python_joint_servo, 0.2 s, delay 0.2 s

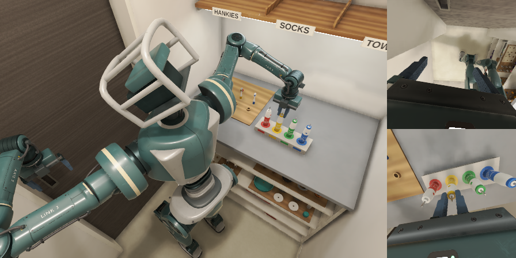R joints 114 58 79 120 -96 -76 -94, -106 -533 155, 0 -1 -100, -99 -11 0, 19. L joints 24 103 -14 123 -74 93 -151, 312 402 250, 0 0 -100, 0 -100 0, 110. Torso joints 396. Base. Camera -375 241 943, 51 -40 -76, -69 -72 -9
right.servo_j([1.986, 1.009, 1.377, 2.088, -1.677, -1.326, -1.641])
right.gripper.move(0.019)
left.servo_j([0.424, 1.800, -0.236, 2.151, -1.289, 1.617, -2.628])
left.gripper.move(0.110)
torso.move(0.396)
base.move(0.000, 0.000, 0.000)

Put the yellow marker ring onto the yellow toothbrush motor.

right.servo_j([1.986, 1.009, 1.379, 2.090, -1.676, -1.324, -1.643])
right.gripper.move(0.036)
